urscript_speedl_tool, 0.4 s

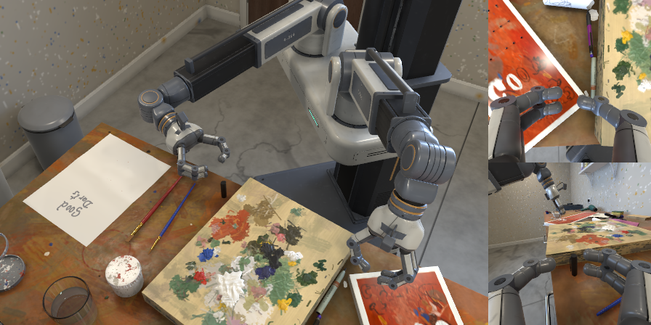R -71 769 686, 68 14 -72, -73 0 -68, 36, tips 0 -27 129, 12 26 131, -12 26 131. L 234 759 407, -24 91 -34, -82 0 58, 19, tips 0 19 129, 12 -17 130, -12 -17 130. Camera 836, 0 74 67, 100 1 0

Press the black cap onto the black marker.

speedl(in_tool([-0.051, 0.016, 0.058, 0.00, 0.00, 0.00]), a=5) # right
rq_move(210) # right
set_thumb([0.000, 0.014, -0.004]) # right
set_index([0.000, -0.014, -0.003]) # right
set_middle([0.000, -0.014, -0.003]) # right
speedl(in_tool([-0.044, 0.011, 0.045, 0.00, -0.78, 0.00]), a=5) # left
rq_move(216) # left
set_thumb([0.000, 0.000, 0.000]) # left
set_index([0.000, 0.000, 0.000]) # left
set_middle([0.000, 0.000, 0.000]) # left
